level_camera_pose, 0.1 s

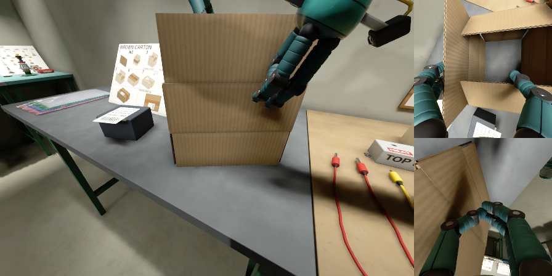R 95 65 237, -32 91 26, -20 20 -96, 0, tips 0 -2 142, 12 6 146, -12 5 146. L 13 -16 402, 44 87 25, 1 27 -96, 107, tips 0 57 145, 12 -68 144, -12 -66 144. Base. Head 7 32. Camera 251, 0 53 85, 100 0 0
R524516309468591526480520404000t500500500i500500500m500500500 L503496350544587525501527404107t500500500i500500500m500500500 B500500500 E500500

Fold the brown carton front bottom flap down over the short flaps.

R524516310468591525481519404000t500498501i500500499 L503500344542590513494516402094i500517503m500513503
